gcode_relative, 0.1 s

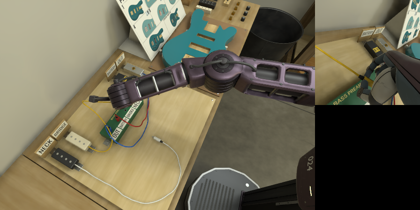R 676 -84 64, 16 16 -97, 34 -93 -9, 2, tips 17 28 90, 17 46 92, 5 38 53, -9 36 47, -18 35 43. Base. Camera 414 196 656, 18 -48 -86, -93 -38 1

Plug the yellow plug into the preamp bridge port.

G91 G1 X-2.0 Y0.4 Z14.2 A-0.5 B0.2 C5.5 S0.0
M100 (index) 0.0 1.1 1.0
